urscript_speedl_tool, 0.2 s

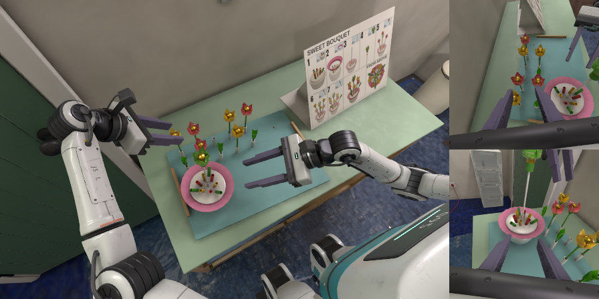R 57 630 256, -83 56 -4, -5 0 100, 60. L -156 543 344, 49 78 39, 61 1 -79, 50. Camera 765, -2 88 47, 100 2 0

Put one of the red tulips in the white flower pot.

speedl(in_tool([0.000, 0.000, 0.000, 0.00, 0.00, 0.00]), a=5) # right
rq_move(135) # right
speedl(in_tool([0.054, -0.078, 0.152, -0.21, -0.17, 0.20]), a=5) # left
rq_move(156) # left
